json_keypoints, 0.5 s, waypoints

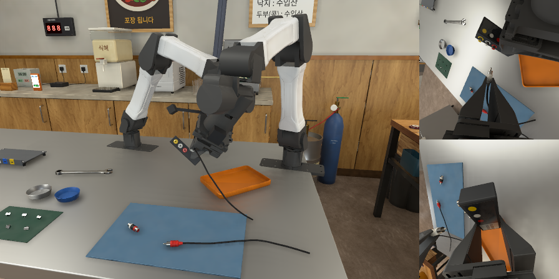R 266 39 85, 44 -9 -90, -84 -41 -37, 39. L 343 77 142, -3 -58 -81, -37 77 -53, 10. Camera 937 318 378, -90 -31 -32, -32 95 -1
{"right": {"points": [213.5, 50.0, 192.2, 290.6, 50.9, 95.6, 241.0, 26.9, 73.9]}, "left": {"points": [346.6, 146.9, 240.1, 337.4, 89.1, 134.3, 348.5, 65.8, 150.4]}}

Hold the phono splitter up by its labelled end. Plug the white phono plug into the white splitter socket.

{"right": {"points": [212.8, 60.9, 187.6, 283.9, 61.5, 87.9, 245.1, 35.5, 72.2]}, "left": {"points": [337.3, 143.1, 237.4, 329.2, 81.5, 134.3, 336.3, 65.7, 145.1]}}
